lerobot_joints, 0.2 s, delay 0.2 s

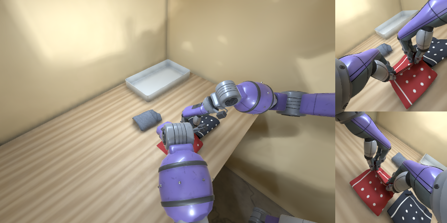R joints 64 31 -44 102 39 -73 37, 545 -74 81, -8 18 -98, 97 23 -4, 0, tips 17 39 126, 22 51 126, 5 48 125, -12 47 122. L joints 72 22 -50 89 44 -70 26, 568 9 80, -13 -15 -98, -91 42 5, 0, tips 15 -37 126, 22 -50 125, 5 -50 125, -12 -47 122. Torso joints 441. Base. Camera 398 293 596, 40 -56 -72, -81 -59 2
{"right_j1.pos": 64.1, "right_j2.pos": 30.9, "right_j3.pos": -44.3, "right_j4.pos": 102.0, "right_j5.pos": 38.7, "right_j6.pos": -73.4, "right_j7.pos": 37.2, "right_grip.pos": 0, "right_thumb_x.pos": 16.6, "right_thumb_y.pos": 39.0, "right_thumb_z.pos": 125.6, "right_index_x.pos": 22.5, "right_index_y.pos": 51.0, "right_index_z.pos": 125.9, "right_middle_x.pos": 4.5, "right_middle_y.pos": 48.5, "right_middle_z.pos": 124.8, "right_ring_x.pos": -12.0, "right_ring_y.pos": 47.2, "right_ring_z.pos": 121.8, "left_j1.pos": 72.2, "left_j2.pos": 21.6, "left_j3.pos": -50.1, "left_j4.pos": 88.6, "left_j5.pos": 44.3, "left_j6.pos": -70.2, "left_j7.pos": 26.1, "left_grip.pos": 0, "left_thumb_x.pos": 14.9, "left_thumb_y.pos": -37.3, "left_thumb_z.pos": 125.8, "left_index_x.pos": 21.9, "left_index_y.pos": -49.8, "left_index_z.pos": 125.4, "left_middle_x.pos": 4.5, "left_middle_y.pos": -50.2, "left_middle_z.pos": 125.1, "left_ring_x.pos": -12.3, "left_ring_y.pos": -47.0, "left_ring_z.pos": 121.6, "t1.pos": 440.5, "forward.pos": 0.0, "left.pos": 0.0, "turn_left.pos": 0.0}

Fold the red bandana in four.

{"right_j1.pos": 70.0, "right_j2.pos": 24.1, "right_j3.pos": -45.1, "right_j4.pos": 79.3, "right_j5.pos": 47.2, "right_j6.pos": -72.6, "right_j7.pos": 27.4, "right_grip.pos": 0, "right_thumb_x.pos": 16.5, "right_thumb_y.pos": 54.8, "right_thumb_z.pos": 120.2, "right_index_x.pos": 20.4, "right_index_y.pos": 40.2, "right_index_z.pos": 121.8, "right_middle_x.pos": 4.7, "right_middle_y.pos": 45.3, "right_middle_z.pos": 123.1, "right_ring_x.pos": -12.0, "right_ring_y.pos": 47.2, "right_ring_z.pos": 121.8, "left_j1.pos": 79.9, "left_j2.pos": 10.2, "left_j3.pos": -50.9, "left_j4.pos": 58.4, "left_j5.pos": 52.6, "left_j6.pos": -68.6, "left_j7.pos": 12.1, "left_grip.pos": 0, "left_thumb_x.pos": 15.8, "left_thumb_y.pos": -54.9, "left_thumb_z.pos": 119.9, "left_index_x.pos": 20.3, "left_index_y.pos": -40.5, "left_index_z.pos": 121.7, "left_middle_x.pos": 4.7, "left_middle_y.pos": -46.2, "left_middle_z.pos": 123.0, "left_ring_x.pos": -12.3, "left_ring_y.pos": -47.0, "left_ring_z.pos": 121.7, "t1.pos": 440.5, "forward.pos": 0.0, "left.pos": -0.1, "turn_left.pos": 0.0}
